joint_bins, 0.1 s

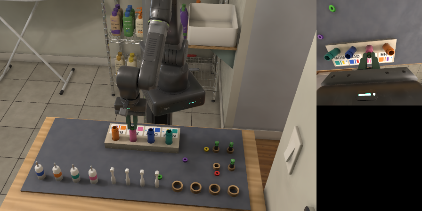R joints 34 29 103 0 48 -9, 355 -280 115, 0 0 -100, -43 -90 0, 12. Torso joints 504. Base. Camera 1273 -495 1026, -72 25 -65, 33 94 0

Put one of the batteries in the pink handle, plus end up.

128 128 128 128 128 128 84 128 128 128 128
